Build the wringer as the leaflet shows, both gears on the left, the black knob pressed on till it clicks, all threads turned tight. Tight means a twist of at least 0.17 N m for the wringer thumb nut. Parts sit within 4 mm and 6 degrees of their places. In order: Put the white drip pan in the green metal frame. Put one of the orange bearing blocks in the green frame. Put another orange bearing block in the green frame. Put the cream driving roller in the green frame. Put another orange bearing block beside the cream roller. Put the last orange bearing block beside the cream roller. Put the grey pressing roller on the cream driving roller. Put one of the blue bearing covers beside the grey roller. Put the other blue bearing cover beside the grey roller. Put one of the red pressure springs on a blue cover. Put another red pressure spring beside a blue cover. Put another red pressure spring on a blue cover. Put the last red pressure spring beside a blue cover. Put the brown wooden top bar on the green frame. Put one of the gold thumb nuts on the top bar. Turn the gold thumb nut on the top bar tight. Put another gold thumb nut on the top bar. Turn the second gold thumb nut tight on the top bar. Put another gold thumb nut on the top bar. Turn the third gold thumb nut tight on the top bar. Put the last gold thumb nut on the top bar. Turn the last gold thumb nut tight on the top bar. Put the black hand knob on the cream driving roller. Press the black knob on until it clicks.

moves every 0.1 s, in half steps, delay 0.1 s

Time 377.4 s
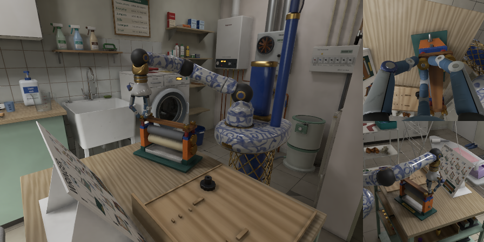C518 R454560468499600501599501513019t500482647i515509646m486510647e506509529

R500498500500618500500t500513495i487492493m513489492
R500498500500620500500t500514494i486491492m514488491e507480493
R500498500500620500500t500514493m515487490
R500498500500618500500i485491491e509478492
R500498500501618501500
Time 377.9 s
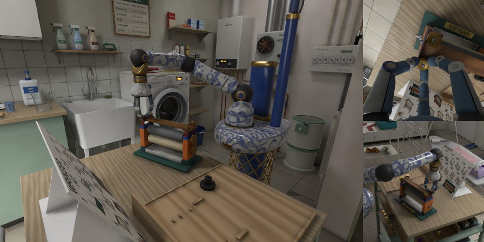C518 R454561468500600502547502412018t500483647i515509646m487510647e508503527

R499498501500618500500e510478490
R499498501500620500500
R499498501500620500500i486491492m514486491e511478492
R499498501500620500500
R499498501499618501500e513476490
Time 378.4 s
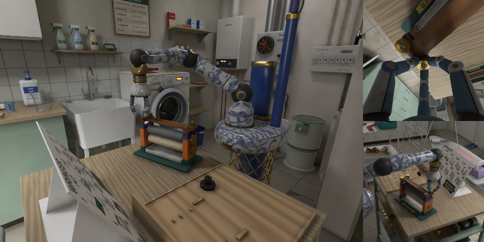C518 R454561468500600501452501412018t500483647i515509646m487509646e511497524

R500498503501618501500
R500498503500618500500m513486491e513478488
R500498503500620500500
R500498503499620501500e516476488
R501498501501618501500m512485490
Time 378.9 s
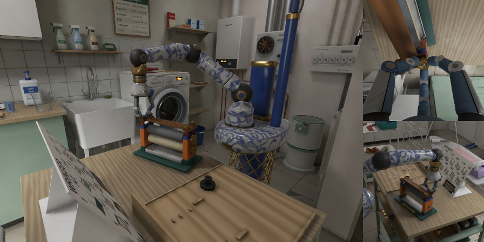C518 R454561468500600501400500504018t500482647i515508646m487509647e515491521

R501498501500618500500e514478483
R501498501499618501500
R501498501499620501500e516478482
R501498501500620500500
R503498500500620500500e515482478
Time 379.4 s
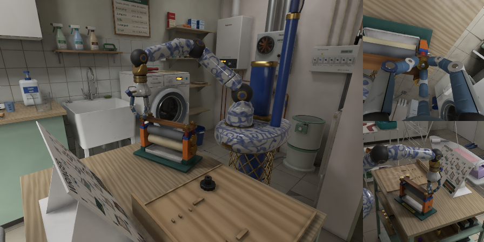C518 R454561469500600500459500591018t500482647i514508646m486508646e519485515

R503498500501618501500
R501498499501618501500
R501496499500614500500e512486478
R501496499500594500500
R500498500500566500500
